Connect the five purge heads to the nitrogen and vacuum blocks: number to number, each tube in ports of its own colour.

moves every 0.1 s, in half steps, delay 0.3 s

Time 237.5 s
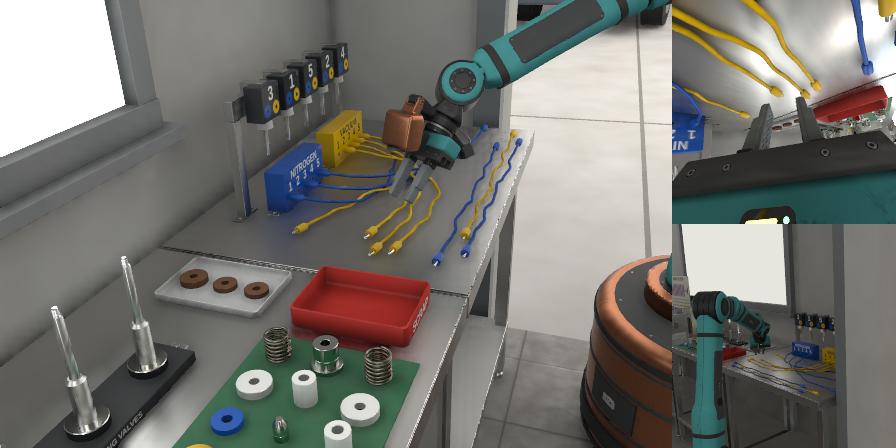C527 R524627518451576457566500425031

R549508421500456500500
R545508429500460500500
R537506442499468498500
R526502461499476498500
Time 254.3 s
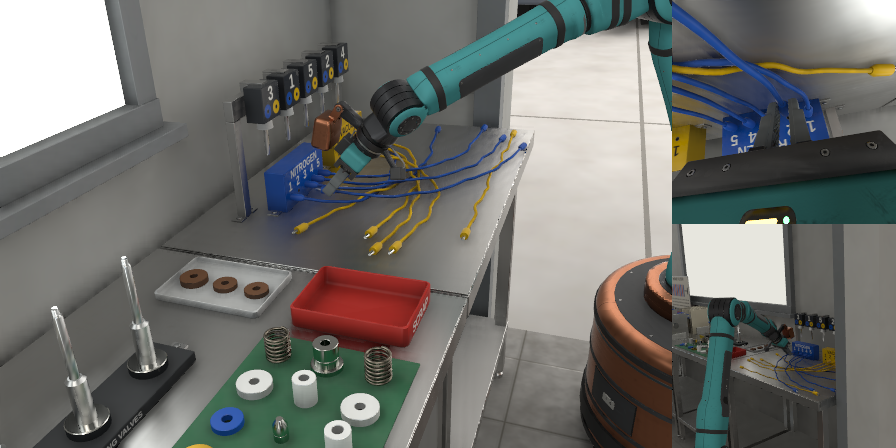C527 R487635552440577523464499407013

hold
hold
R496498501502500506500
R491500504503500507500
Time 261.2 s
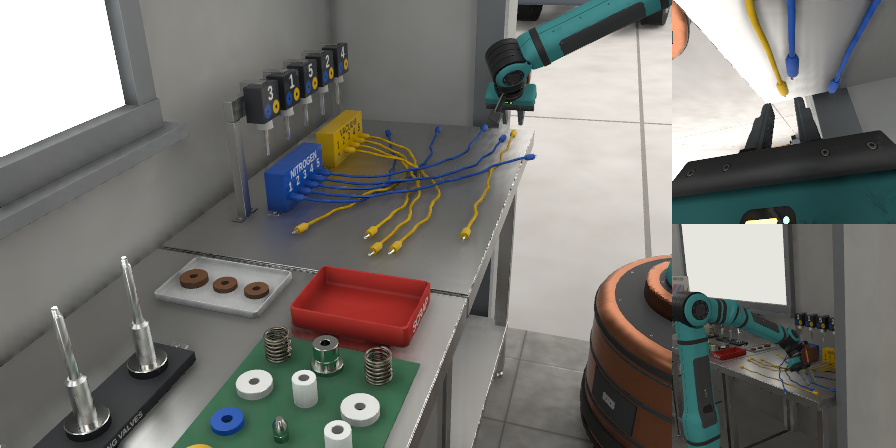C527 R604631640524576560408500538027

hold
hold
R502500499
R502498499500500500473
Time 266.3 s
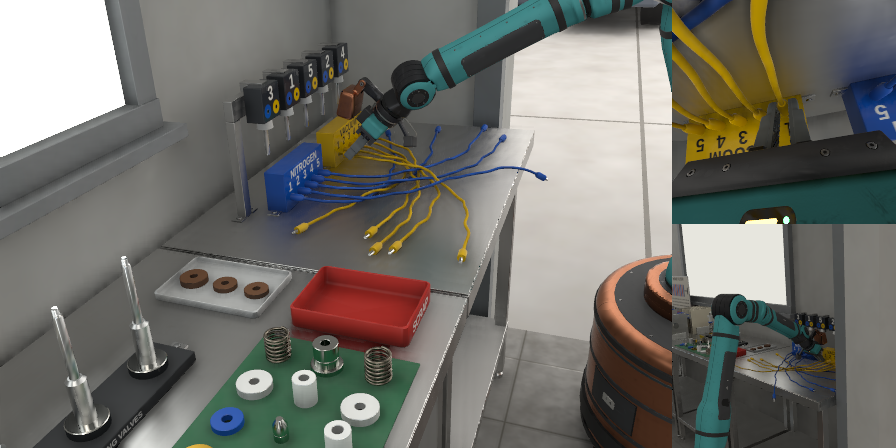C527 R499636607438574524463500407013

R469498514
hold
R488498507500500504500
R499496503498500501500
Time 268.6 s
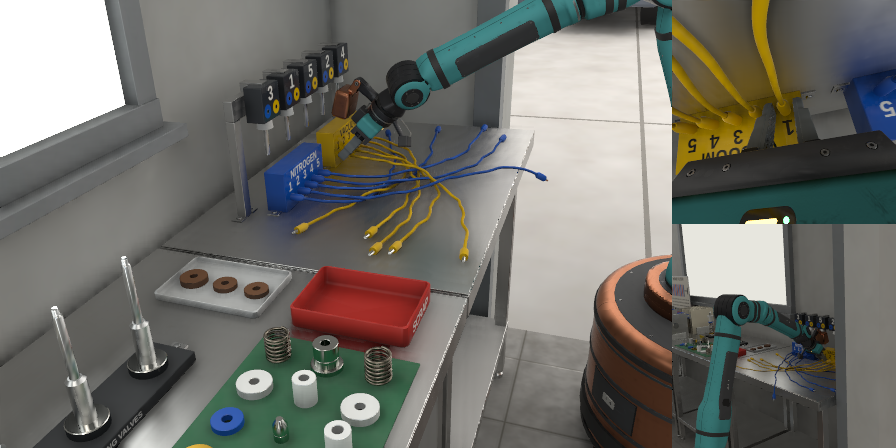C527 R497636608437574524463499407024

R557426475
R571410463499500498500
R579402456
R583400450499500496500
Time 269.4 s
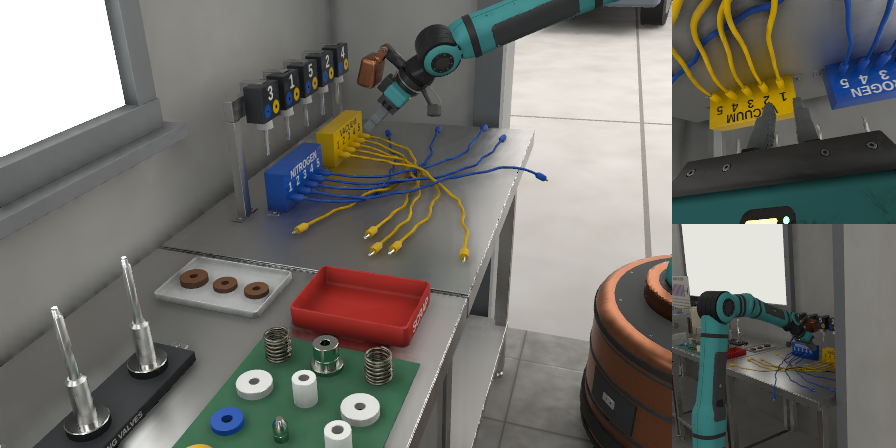C527 R512617600438574524463500407024

R567386452499500496540
R561384454499500498540
R558380456499500498533
R556382456499500496500
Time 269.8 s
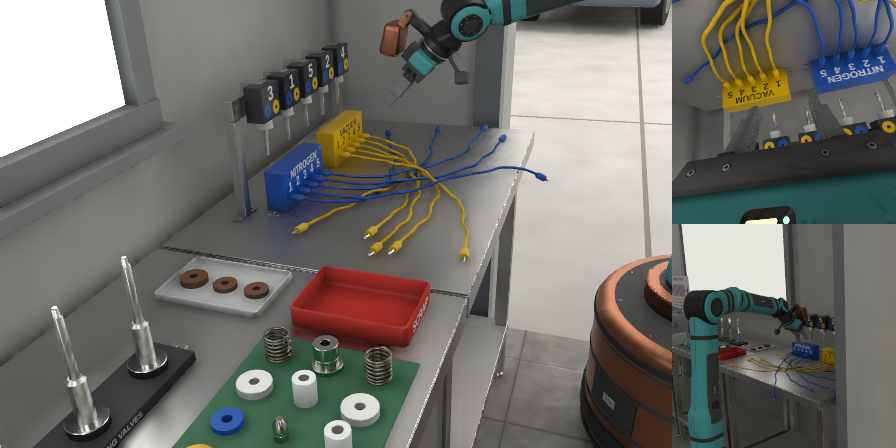C527 R526597591439576524463500407066

R556380456
R556380456499500496500
R558380456
R553388460499500498500
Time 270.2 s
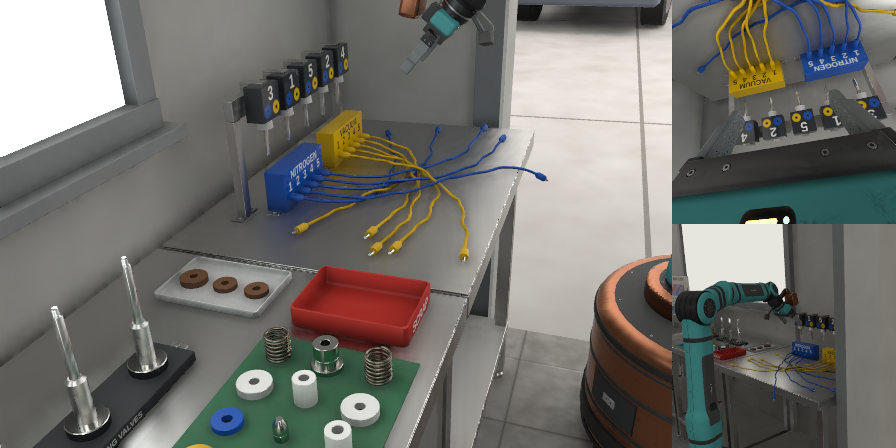C527 R536577583441577523463500407110

R546400464499500498500
R536422473
R526444479499500498500
R516466487
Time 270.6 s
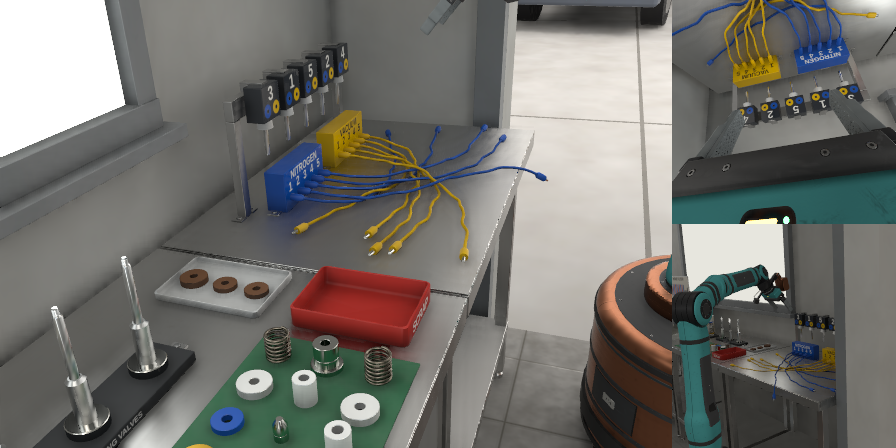C527 R545557575442578523463500407110

hold
hold
hold
hold
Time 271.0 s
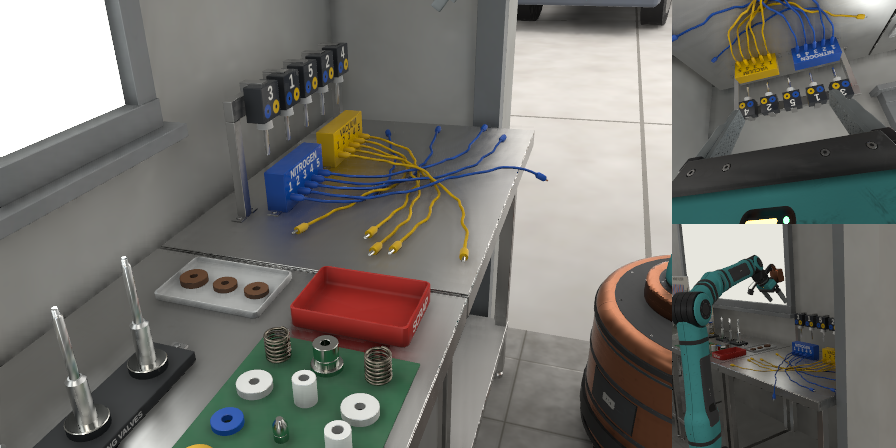C527 R549548572443579523463500407110

hold
hold
R504498500
hold
hold
R504496500
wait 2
R510504504499506498460
R516514509499514496460
R527528513496526495460
R536540517495536493460
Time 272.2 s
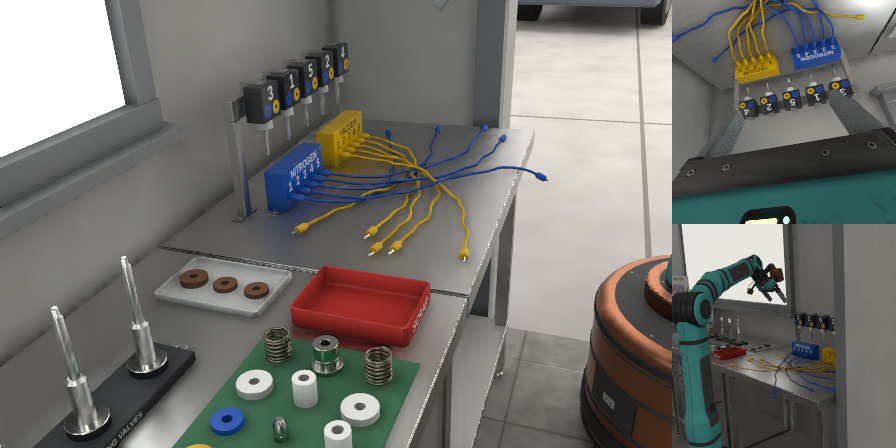C527 R549548571443579523463500407110

R543548519494542492467
R546552520495544491500
R549554521495546492500
R550554520493548490500
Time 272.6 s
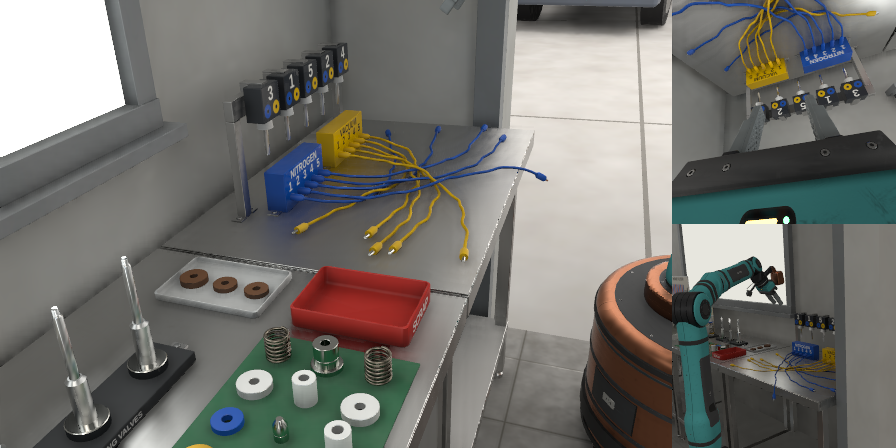C527 R552551573447580527454500411053

R549554521492548491500
R549554522492548491500
R548554521492546493500
R550552520492546494500
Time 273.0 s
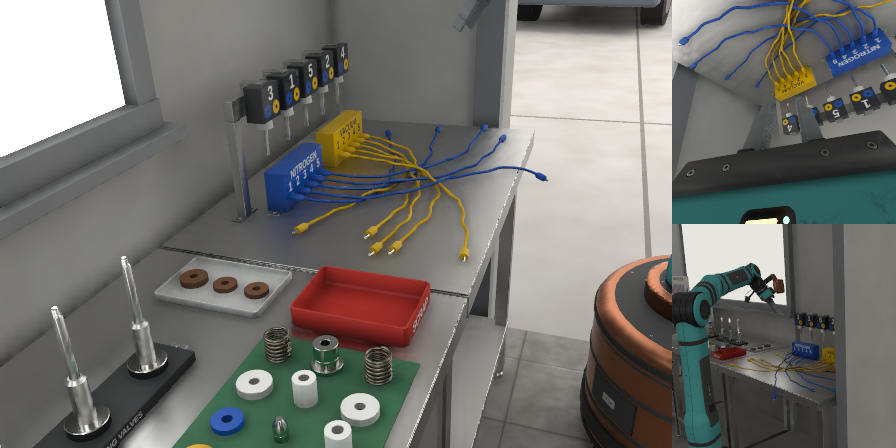C527 R560562577461584538430499429030

R548552517490546493500
R548552518490548494500
R548554516488548497500
R547554516488546498500
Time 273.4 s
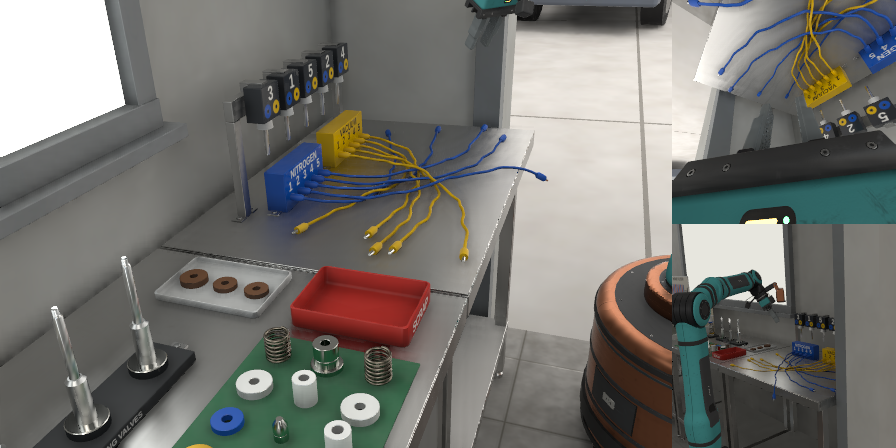C527 R568572580476587542413500451030

R549552517488546498500
R548552515488546497500
R548552516490548498500
R545554514490546499500
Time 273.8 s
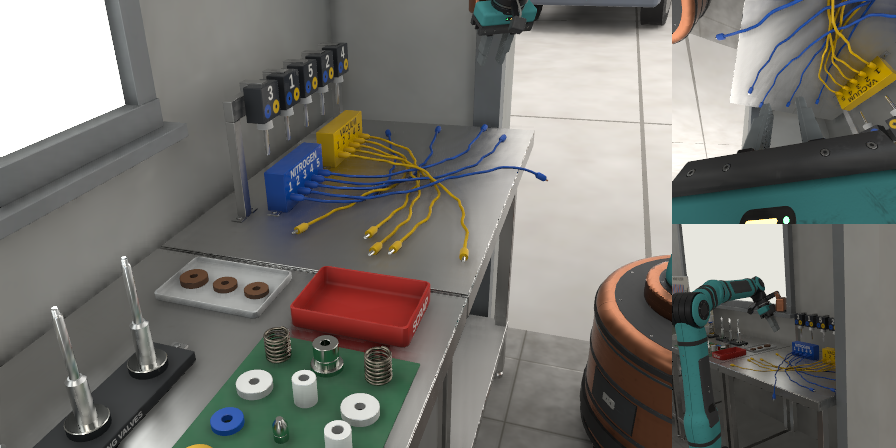C527 R576581583490591541403499477030

R546554515490546500500
R545554514488546501500
R546554513488548501500
R545552514488548502500
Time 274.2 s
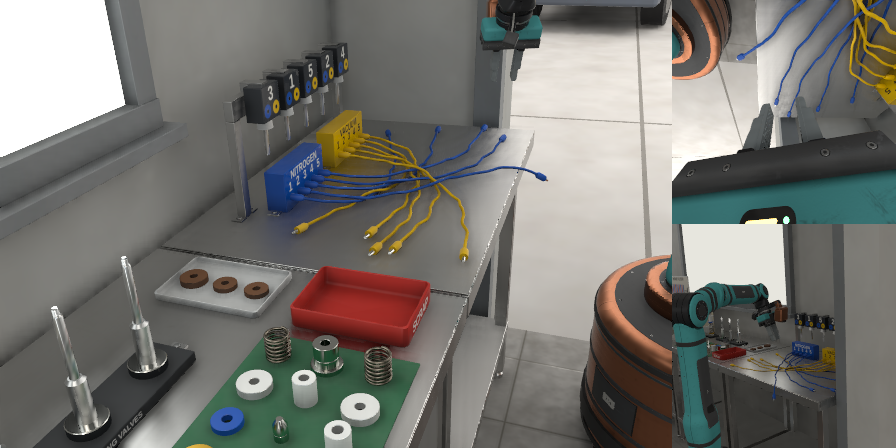C527 R584591586501593536400499505030

R545554513490546503500
R543556515491546503500
R542558512492546506500
R541562515490546507500
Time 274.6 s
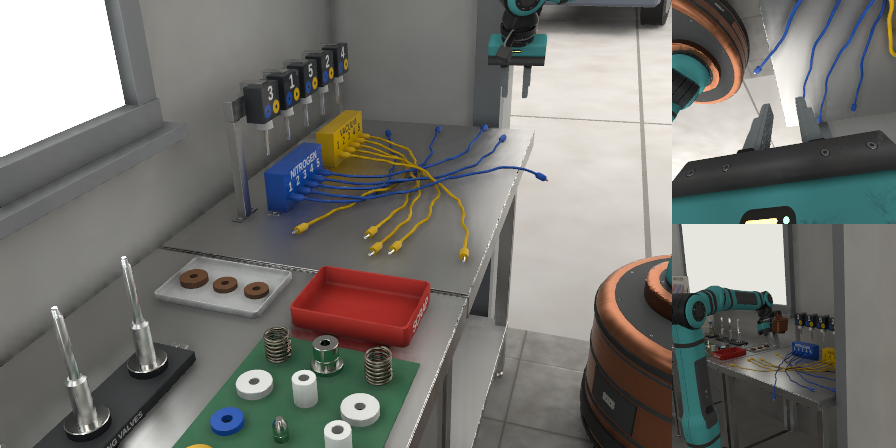C527 R591601588510596528406500533030

R542566512491546508500
R542570514490546507500
R541576513492546506500
R539576513493546507500
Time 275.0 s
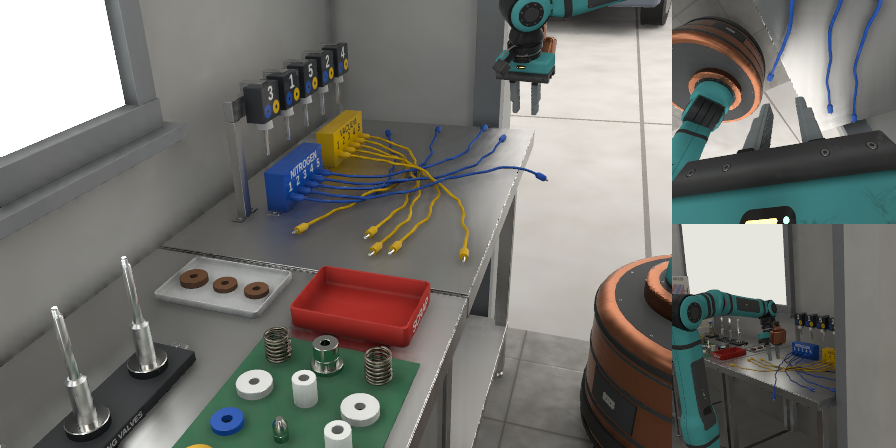C527 R598611590513597519418500558030

R536570511495542509500
R530560511497536507500
R523544509497526505500
R516530505498518503500
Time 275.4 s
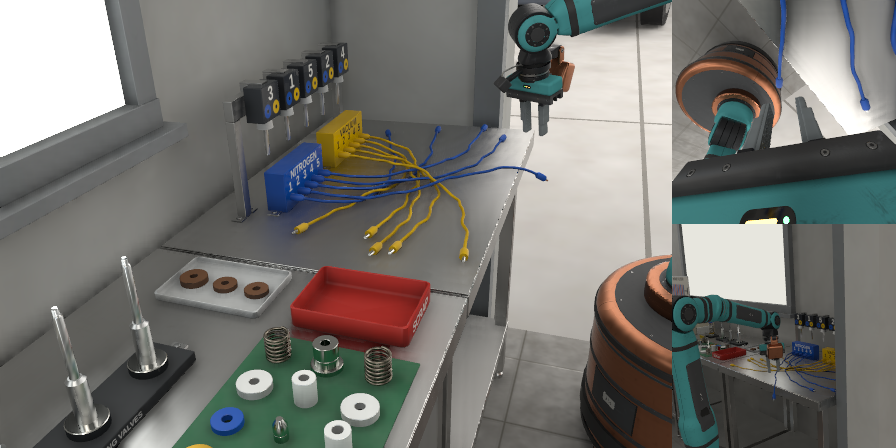C527 R604622592513598512435500576030

R510516503
hold
hold
hold
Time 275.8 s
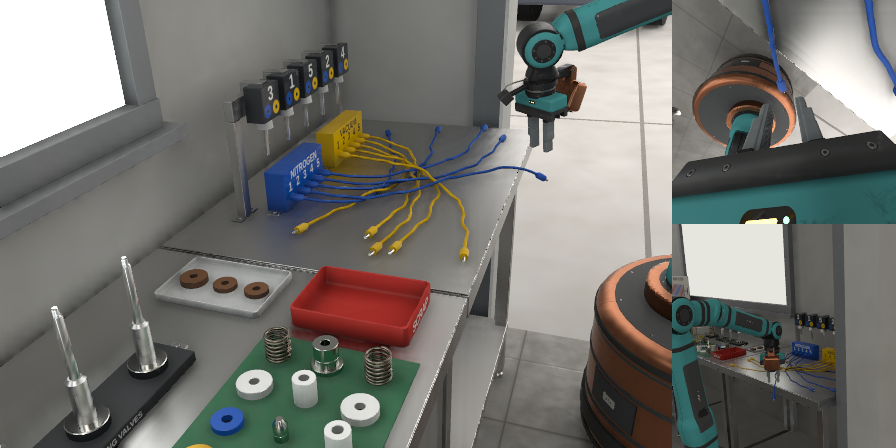C527 R609633594512599506452500587030

hold
hold
hold
R501498498
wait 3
R504510500500502500496
R508524502
R512546502499504502500
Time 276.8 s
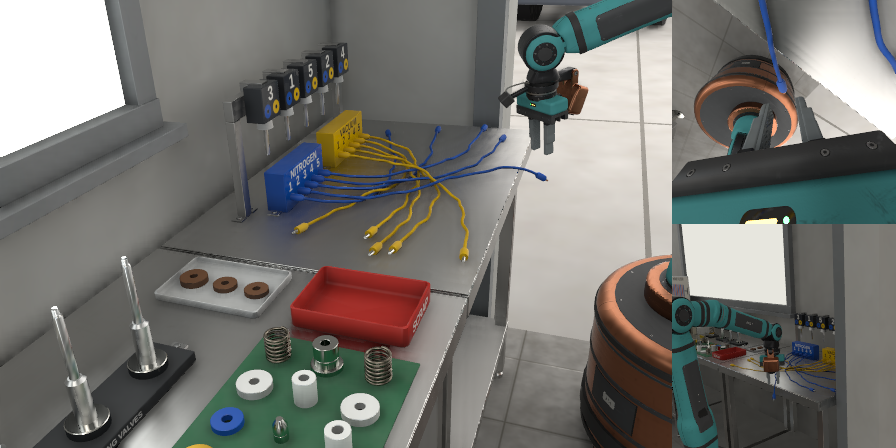C527 R609634594511599506454500589030

R514560503499504502500
R507562499
R499554497500502500500
R492538494
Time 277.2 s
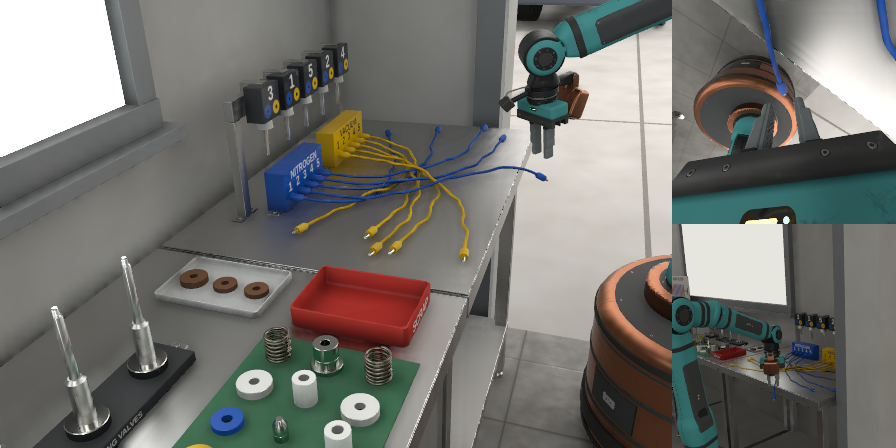C527 R610638595511599506455500589026

R494524495
R495510496
hold
hold
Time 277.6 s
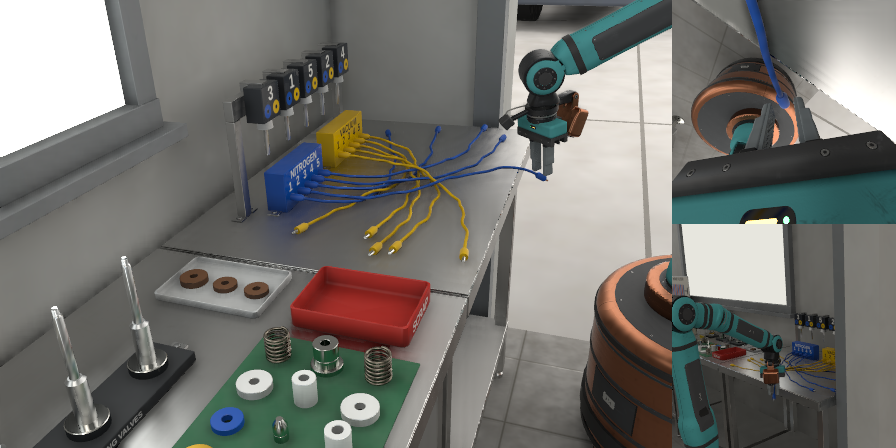C527 R610648594511599505456500590026

R502498501500500500474
hold
hold
hold
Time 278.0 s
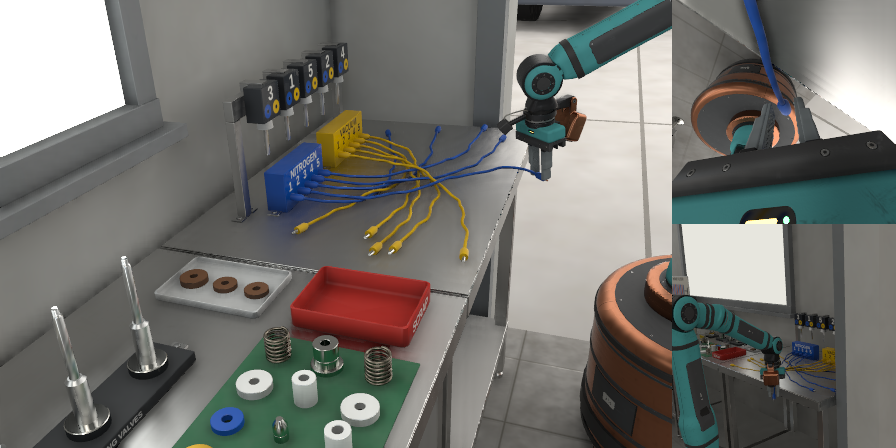C527 R610650594511599505456500590026

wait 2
R501480498
R499460497500498500500
R495430496501488498500
R492410494503476495500
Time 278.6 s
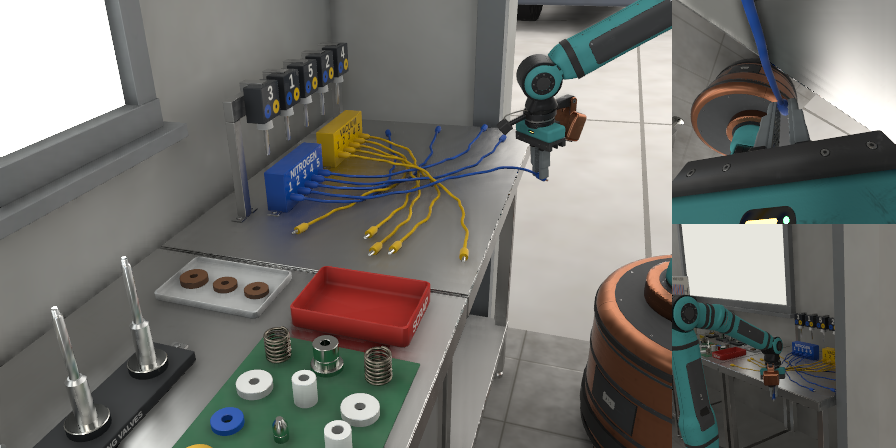C527 R610650594511599505456500590012

R487398491505466494500
R483398490507460492500
R481400488507456493500
R478402489507454490500
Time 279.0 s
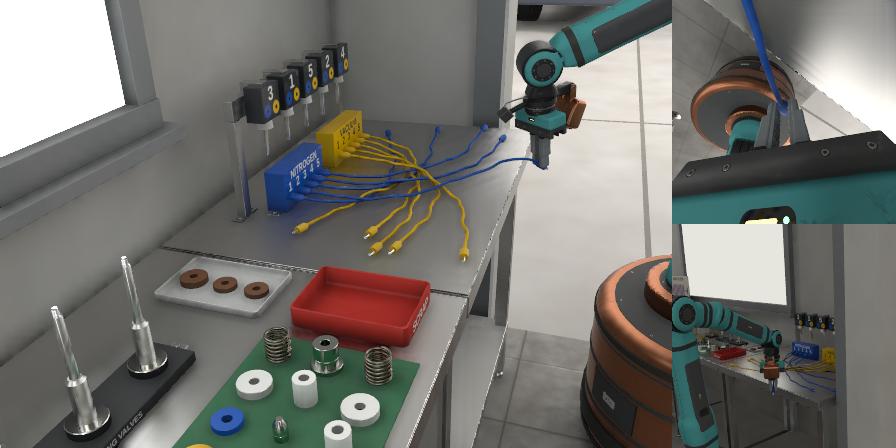C527 R609640593512599507451500587012

R478404489508454491500
R473406491508456491500
R469412493509456495500
R461420495509456495500
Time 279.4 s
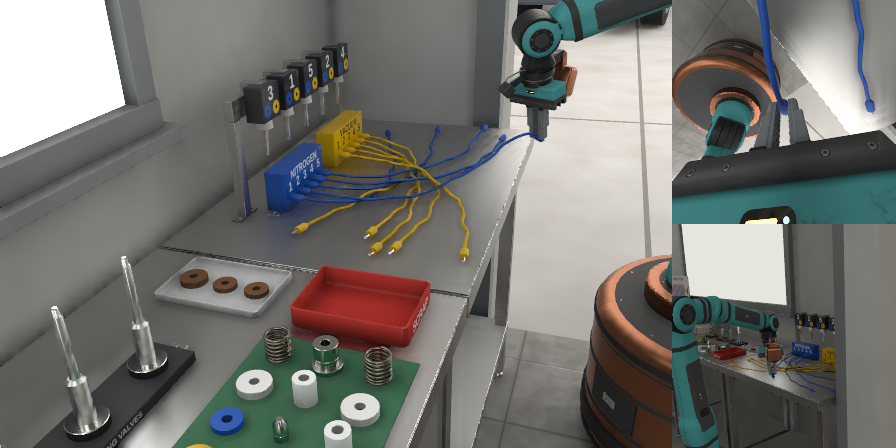C527 R605623592514598514431500572012

R452430501511454495500
R445438505511454496500
R436448510512454496500
R429454512510454498500
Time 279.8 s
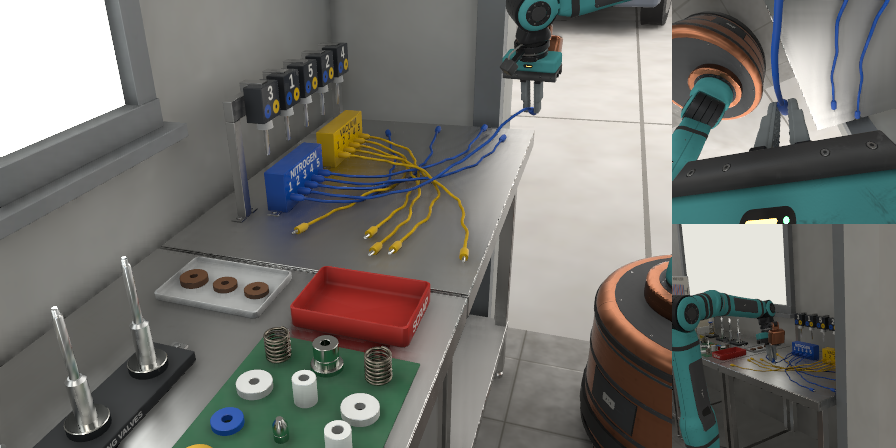C527 R600608590513597523414500551012

R420464515512454498500
R414470519512456499500
R408476522512456500500
R406476522510456501500
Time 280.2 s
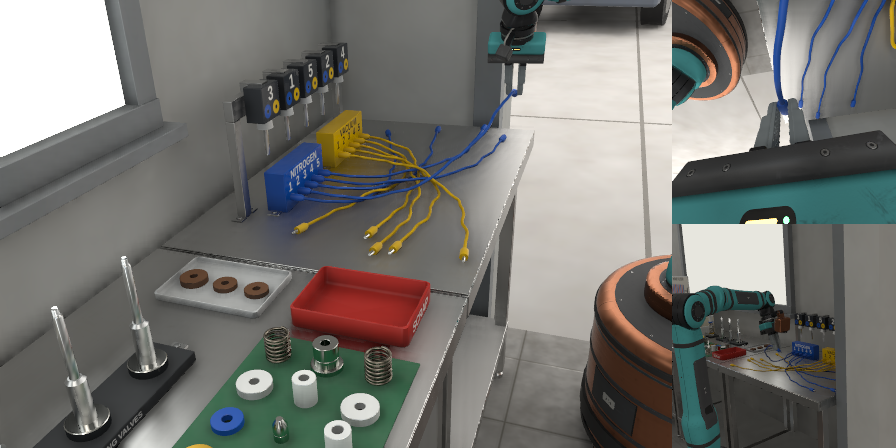C527 R589598592508594532403500526012

R407476522510454501500
R408476521512454504500
R406476521512454505500
R406476521511454506500
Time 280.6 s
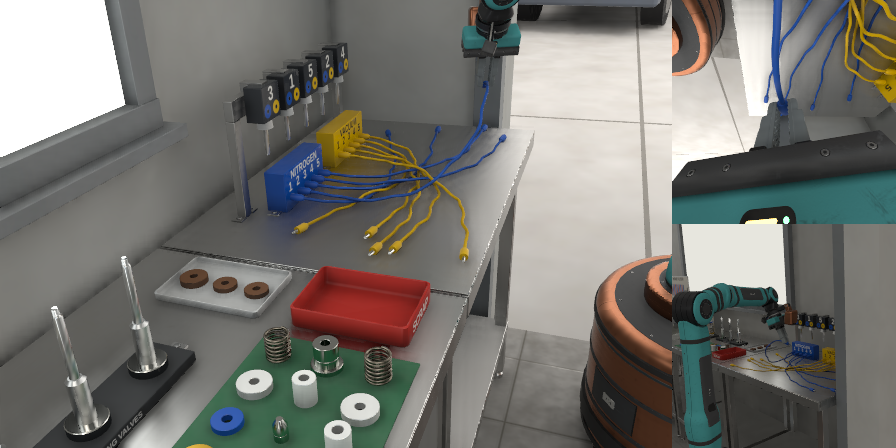C527 R573594595500592539400501499012

R406476520511454504500
R407476519511454505500
R406476519511454506500
R406476519509454509500
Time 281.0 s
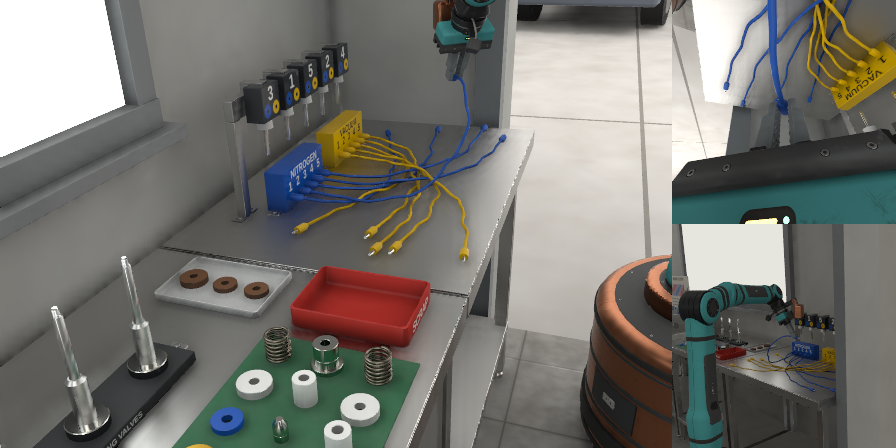C527 R557590598488589543404500472012

R406480518509454509500
R410482519508456510500
R413488518509456509500
R417494519508454509500
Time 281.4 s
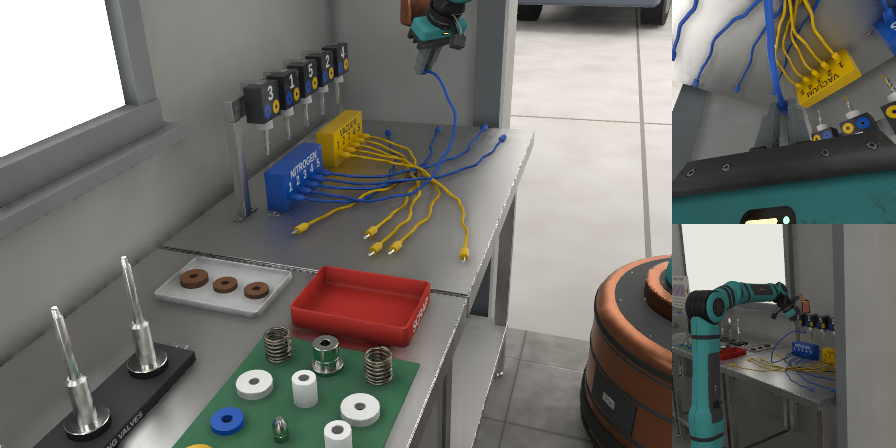C527 R540587602474586544415501447012

R421500519506454511500
R427506518507454513500
R429512521506456513500
R429518520505458511500
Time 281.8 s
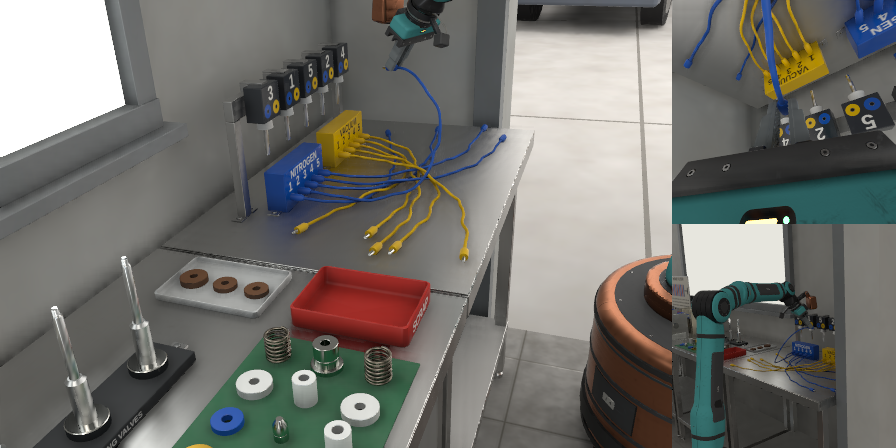C527 R526585604461583540430501429013

R427522525502468508500
R426522527501478506500
R439514526
R458506518
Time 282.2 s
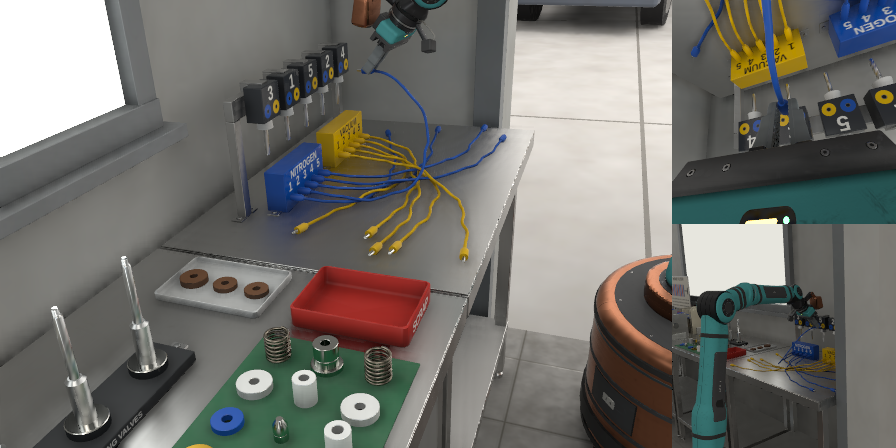C527 R511587608445578529454500411013

R478498511
hold
hold
hold
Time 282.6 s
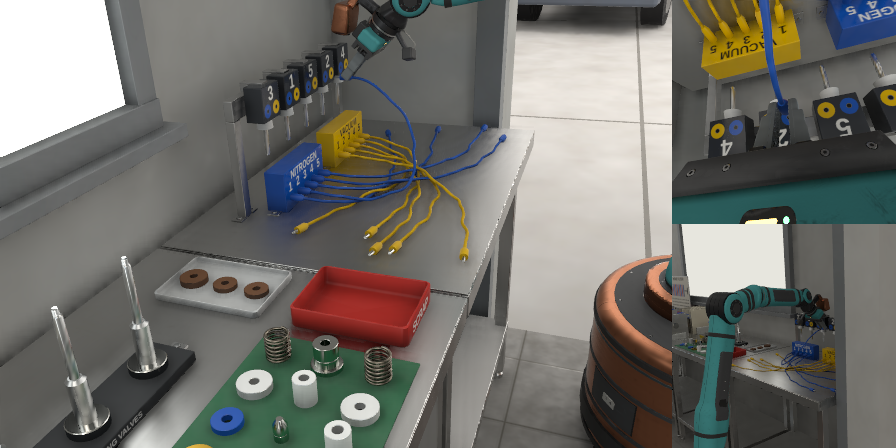C527 R500590612440577524463500407013

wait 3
R504496500
hold
hold
R497498503501500504500
R490498506503500507500
R483498507
R482498509
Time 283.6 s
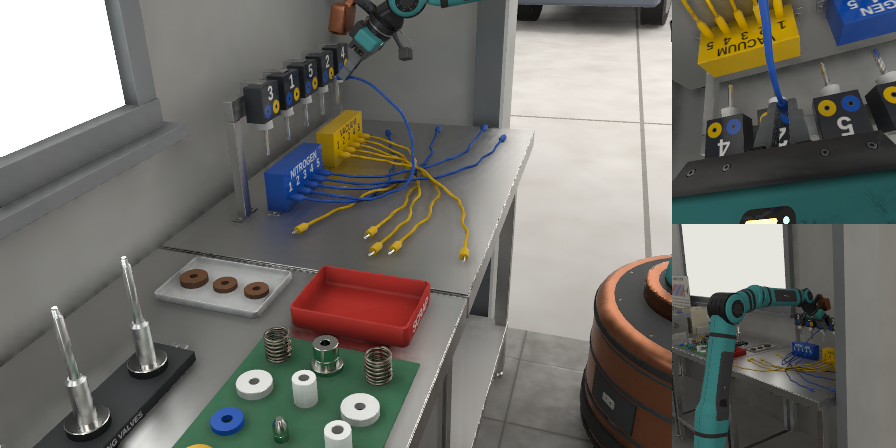C527 R499590612440577524463500407013

R484498509
R486498508
hold
R497496503
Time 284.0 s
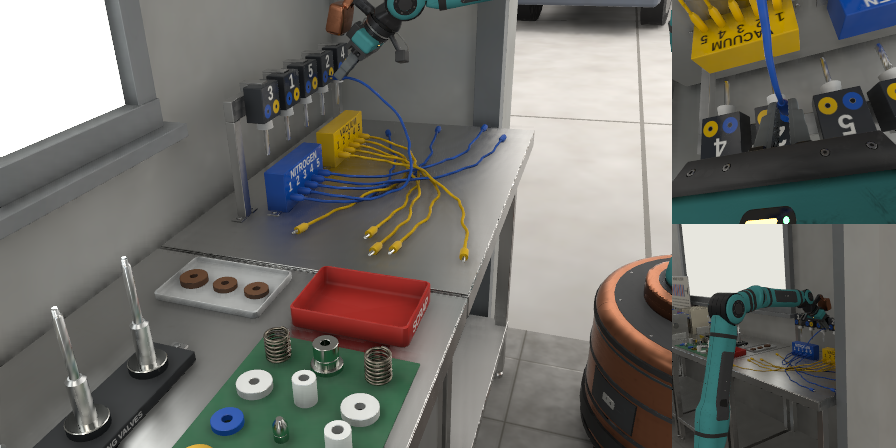C527 R496590613438574525463500407013

R499496503501500502500
hold
R501496502
R499496503
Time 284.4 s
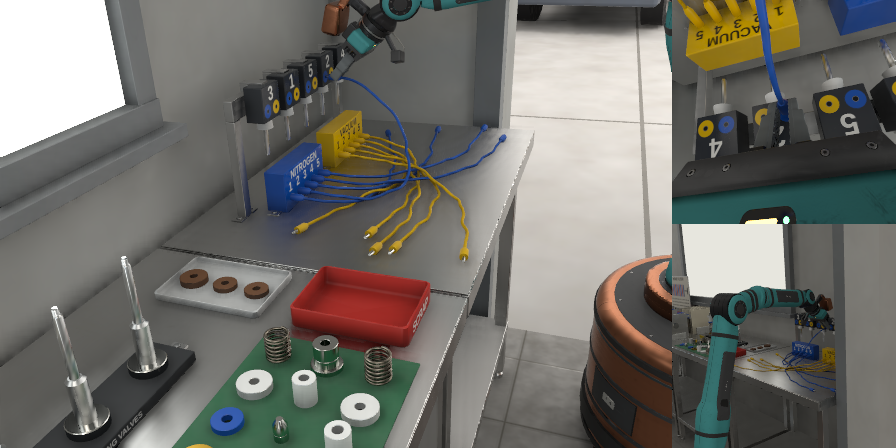C527 R494591614438575525463500407013

R490496506502500506500
R477498512503500507500
R470498516504500509500
R470496516
R469498515
R478498511
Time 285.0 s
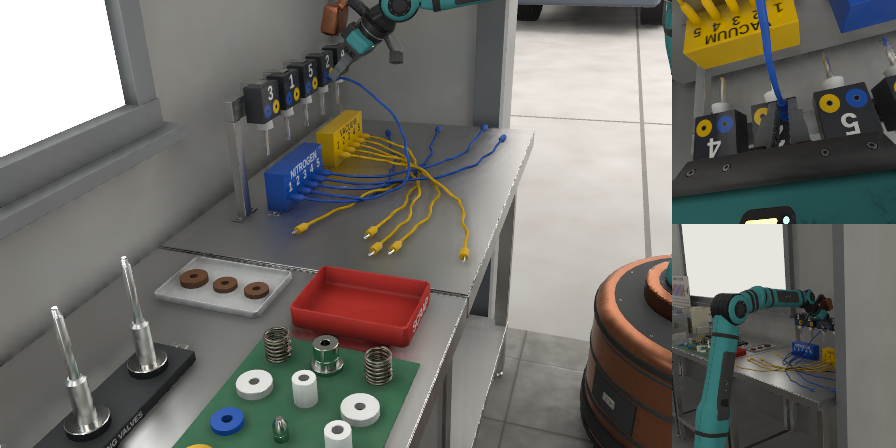C527 R493591615437574525463500407013

R490498506500500504500
R502496499498500501500
R506496498
R510496498500500500500
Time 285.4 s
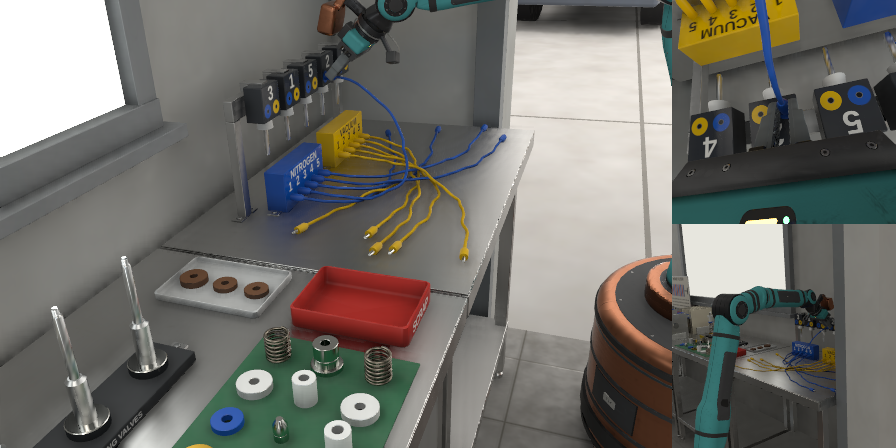C527 R491590615437574525463500407013

hold
hold
R504494500500500500500
hold
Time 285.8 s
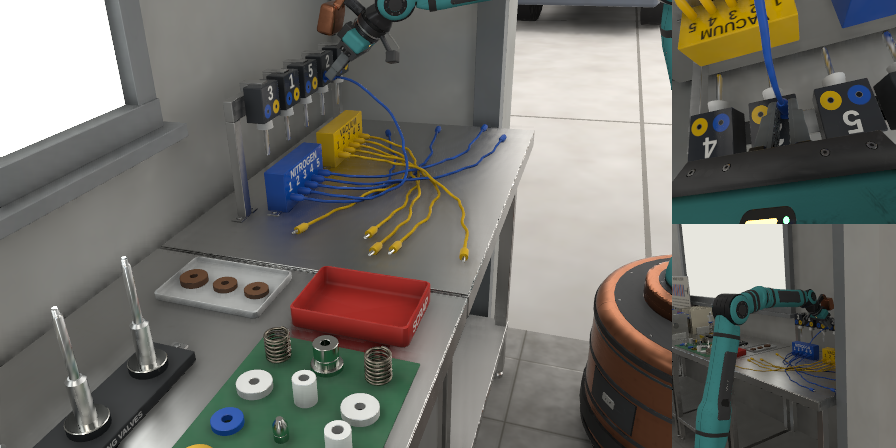C527 R491590615437574525463500407013

hold
hold
R503496501
hold
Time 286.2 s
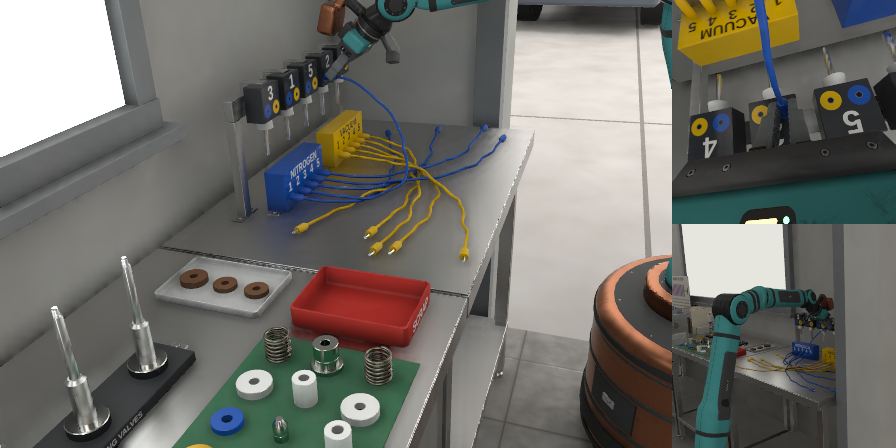C527 R491590615437574525463500407013

hold
hold
R504496500500500500511
hold
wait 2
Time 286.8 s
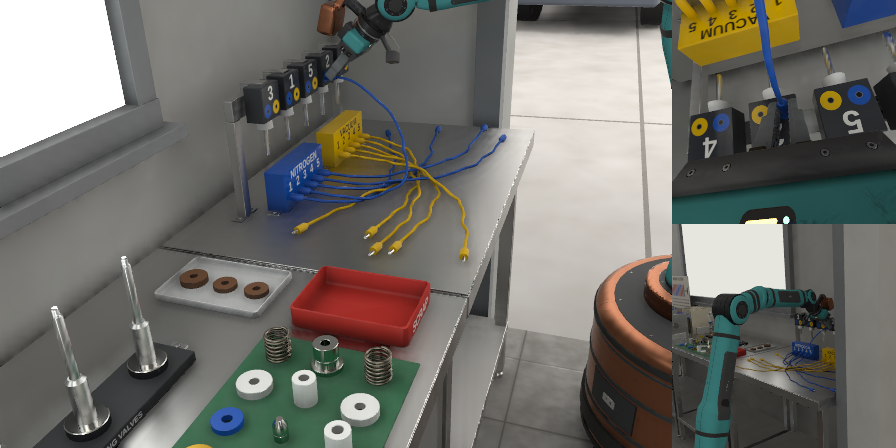C527 R491590615437574525463500407013

hold
R511488496
R524472490500500500507
R542456470500496500500
R558446445500488500500
R562454413499478498500
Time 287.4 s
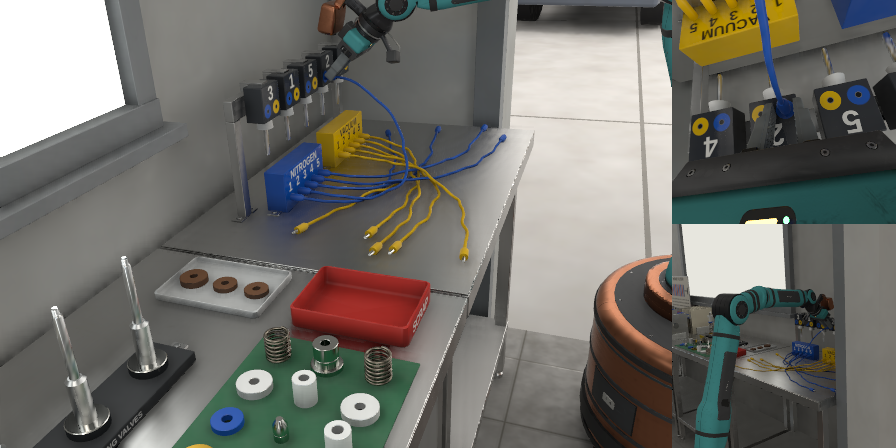C527 R492590615437574525463500407024

R562468387499468498500
R557484374499462498500
R556492366498458499500
R556498365498458498500
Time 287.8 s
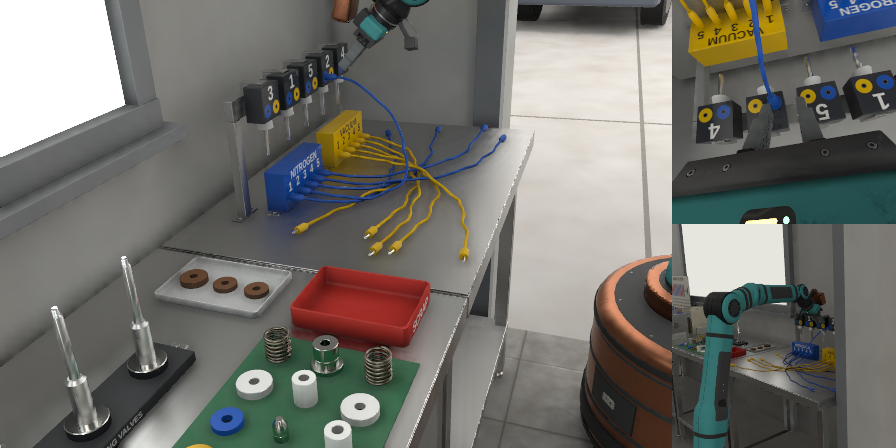C527 R501582605436574520471500404031

R558504364498458498500
R558510362500458498500
R558518364500458498500
R558522364498458498500
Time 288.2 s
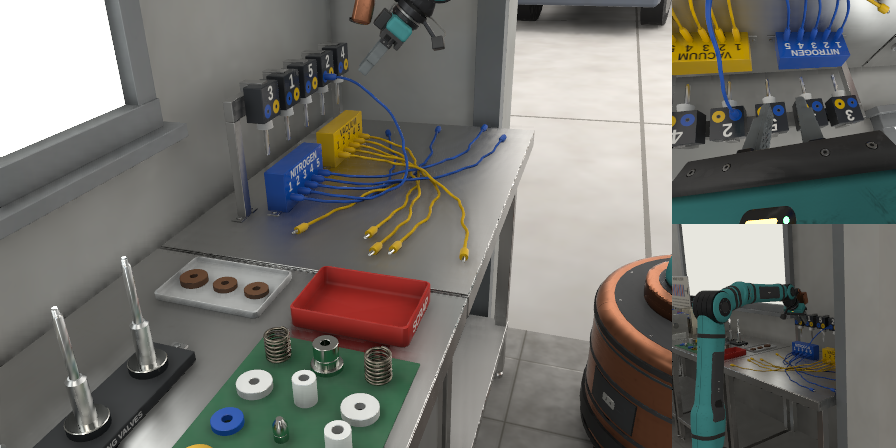C527 R510581582434575504494500400031

R559524365498458498500
R557524365498458500500
R557526367498458500500
R558526367499460498500
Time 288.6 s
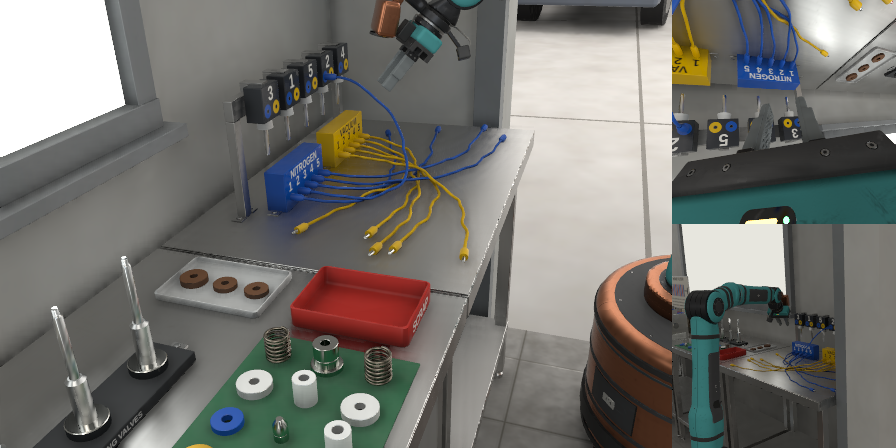C527 R520585558435575488518500402031

R559526366499460497500
R560528367501458498500
R560532367498454499500
R557538374498452499500
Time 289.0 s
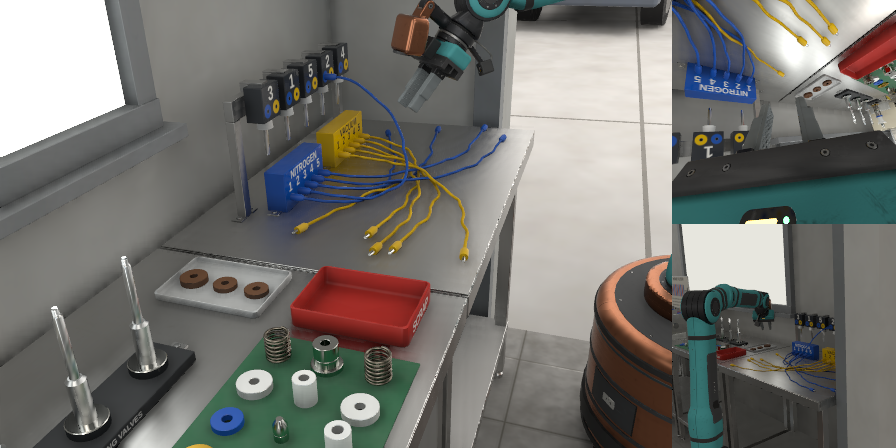C527 R529589535440576473541500409031

R554544385498450499500
R548552401500450497500
R541556414500450500500
R535562430499450499500
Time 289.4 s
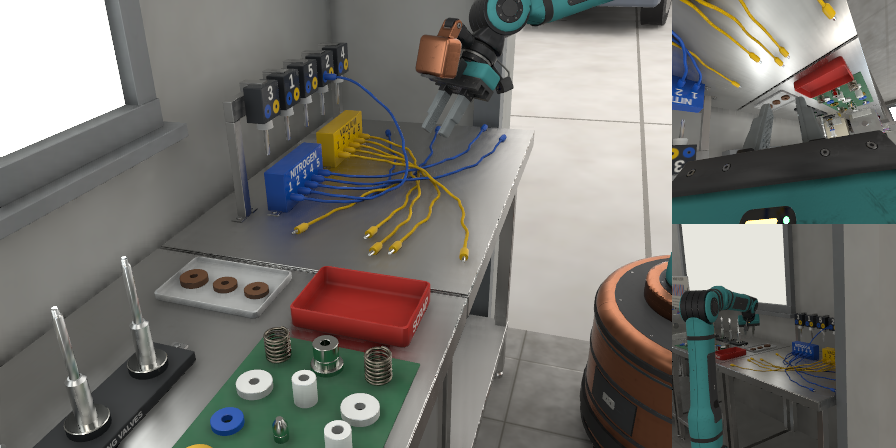C527 R539595513450576459563500423031

R530568443499450498500
R525572460499450498500
R521576473500450500500
R515582485500456500500
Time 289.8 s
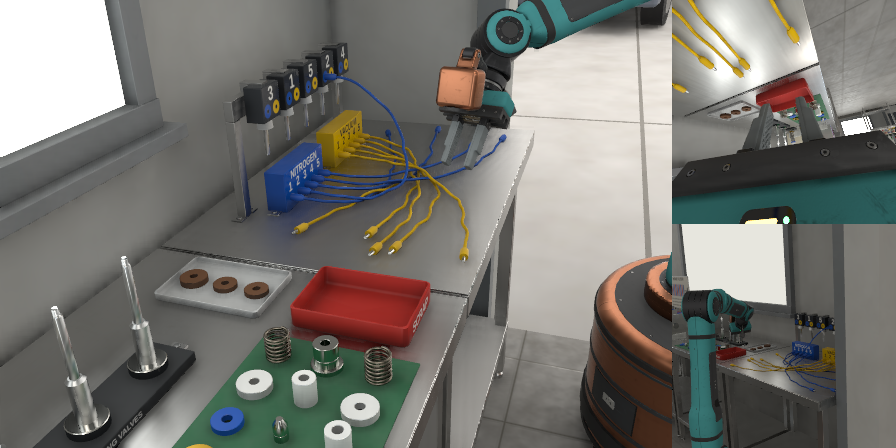C527 R545604500462577448581501441031

R510586493500466500500
R506578498499478498500
R504558501
R504536501
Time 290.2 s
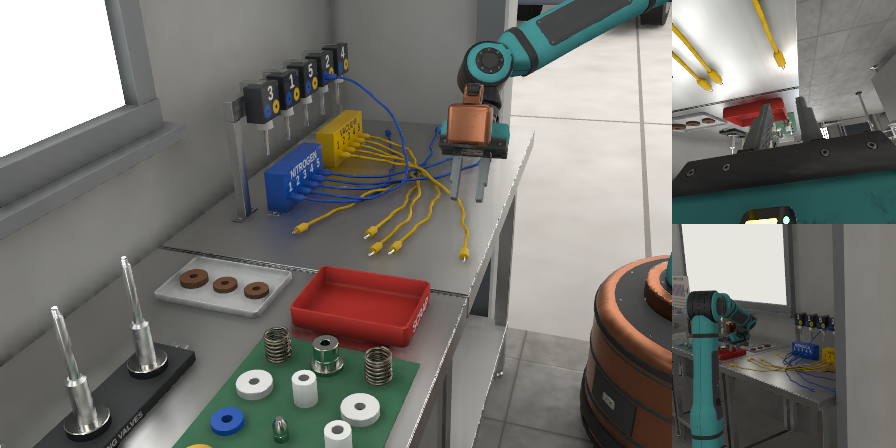C527 R549619494480577439595500470031

R504516501500498500500
R502502501
hold
hold
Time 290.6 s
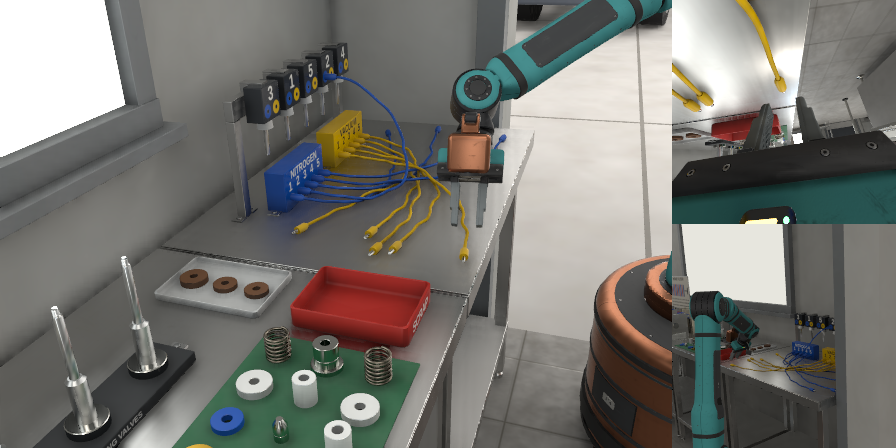C527 R549629494485577438597499476031

R501498498500500500496
R500512490
R497526480500498500500
R495544479
